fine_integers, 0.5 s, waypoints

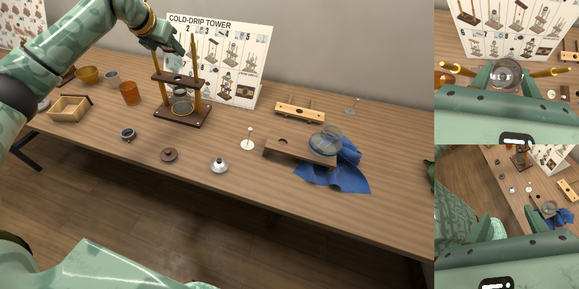R 360 -186 1230, 19 71 -68, 96 -26 -1, 69. L 669 361 1054, 64 -11 -76, -16 -99 1, 55. Base. Camera 153 26 1330, 59 22 -78, 35 -94 0
35993,-18580,123003,-19873,-15126,-8658,6855,66879,36074,105418,28838,-2364,10550,5480,0,0,0

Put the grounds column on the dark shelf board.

35956,-18592,122908,-19890,-15125,-8656,6855,67324,36024,103818,28836,-2367,10554,4446,-20,-1,-9
